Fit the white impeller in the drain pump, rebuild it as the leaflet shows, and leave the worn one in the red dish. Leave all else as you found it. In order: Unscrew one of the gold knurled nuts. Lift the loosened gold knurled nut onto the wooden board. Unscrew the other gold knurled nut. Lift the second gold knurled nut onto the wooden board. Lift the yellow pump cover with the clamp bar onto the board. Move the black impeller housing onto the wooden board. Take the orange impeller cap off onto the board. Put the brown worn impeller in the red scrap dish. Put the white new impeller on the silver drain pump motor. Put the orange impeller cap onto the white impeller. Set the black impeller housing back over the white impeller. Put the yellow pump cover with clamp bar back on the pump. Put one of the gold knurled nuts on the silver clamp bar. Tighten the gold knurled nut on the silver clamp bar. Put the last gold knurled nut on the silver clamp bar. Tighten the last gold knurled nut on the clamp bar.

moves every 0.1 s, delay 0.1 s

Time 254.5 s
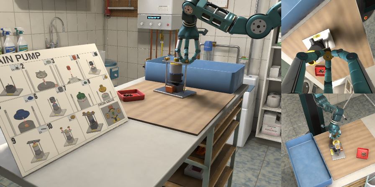C517 R554544545499600499482499402022t500480652i516509652m483510652e610504505

R500499501500534499500t500502499i497498498m504498498
Rt500499500i501500500m499500500
R500499501500485500500t500499500
R500499500500462500500t500498500i501501500m499501500
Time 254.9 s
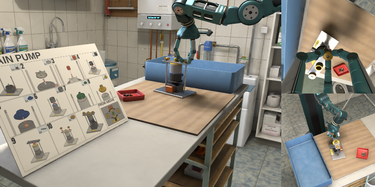C517 R554544545500600500436500423024t500479652i517510652m482510653e604493508

R501500499500448500500t500497500i501501500m498501500
R501500500500443500500
R501501500500442500500i501501500
R501500501500442500500t500502501i498499500m503498500
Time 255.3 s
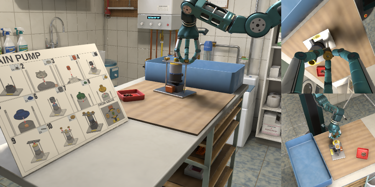C517 R554544544500600499497499400029t500476652i519511652m481511653e612506505

R501500501500443501500t500504501i496498500m505497500
R500500501500448501500t500504500
R500500501500466501500t500506500i499500500m501499500
R500500501500487500500t500503499i496498498m505497498
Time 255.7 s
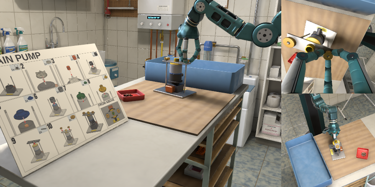C517 R554544545500600500570500428025t500478653i518510653m482510654e620513507

R500501500500515500500t500506497i490494495m511494494
R501501500499538500500t500510495i485492492m516491491
R500500499500552500500t500510495i485492492m517491491
R500500500500556499500i486492493
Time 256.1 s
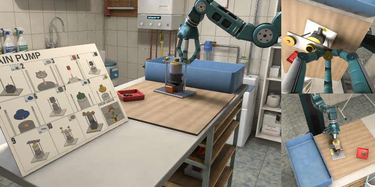C517 R554544545500600499560500420022t500480652i517510652m483510653e619513506

R500500500500558499500
R500500500500558500500
R500500500501557500500i486493493
R500499500501552499500t500508497i490494495m512494494
